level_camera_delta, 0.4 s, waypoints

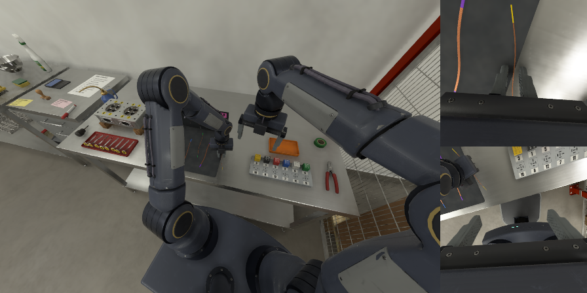R 125 386 311, 0 100 0, 91 0 -42, 110. L 7 672 441, 0 100 0, 100 0 -2, 18. Camera 1546, 0 80 60, 100 0 0

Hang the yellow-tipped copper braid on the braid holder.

R500500500500500500500 L500500500500500500490
